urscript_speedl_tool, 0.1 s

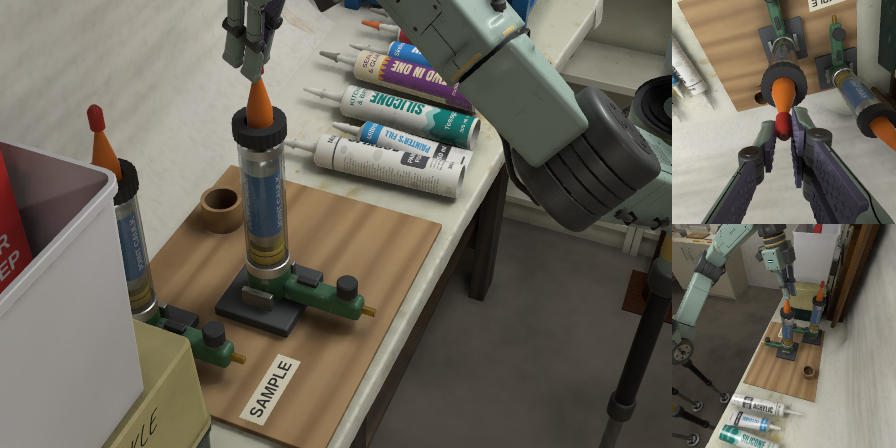R -84 510 828, -21 96 17, -64 0 -77, 13. Base. Camera 877, 0 67 74, 100 0 0

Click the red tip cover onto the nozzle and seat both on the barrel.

speedl(in_tool([0.013, 0.000, 0.042, 0.00, 0.00, 0.00]), a=5)
rq_move(254)
set_base([0.000, 0.000, 0.00])
